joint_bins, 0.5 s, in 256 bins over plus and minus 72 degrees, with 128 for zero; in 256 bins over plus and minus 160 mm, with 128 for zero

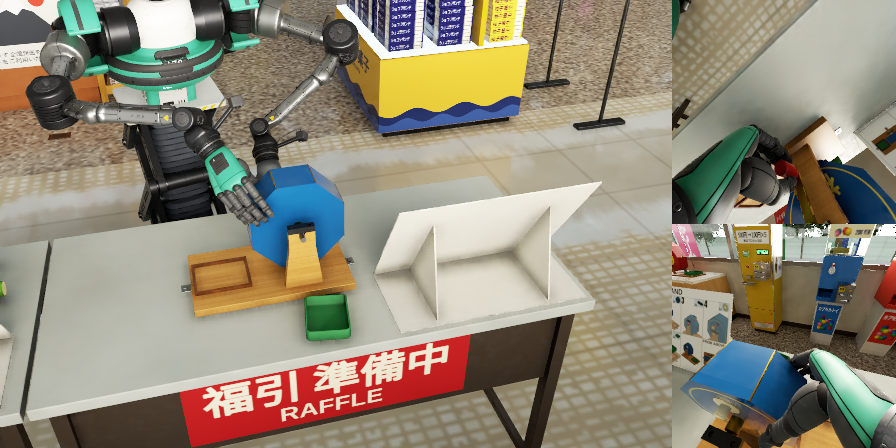R joints 88 25 -82 76 54 -49 85, 679 19 203, 12 56 -82, 98 -21 -1, 96, tips 15 -9 124, 21 103 125, 4 103 125, -13 104 122, -28 101 104. L joints 87 47 -117 117 4 -57 -83, 542 121 80, 98 -21 0, -1 -5 100, 14, tips 15 -31 125, 21 -61 126, 4 -58 125, -13 -53 122, -27 -55 109. Torso joints 237. Base. Camera 1804 -356 951, -74 36 -57, 44 90 -1

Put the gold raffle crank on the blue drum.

128 128 128 128 128 128 128 228 128 133 128 128 123 128 128 124 128 128 124 128 128 127 128 128 128 128 128 128 128 128 0 128 128 128 128 128 128 128 128 128 128 128 128 128 128 128 128 128 128 128
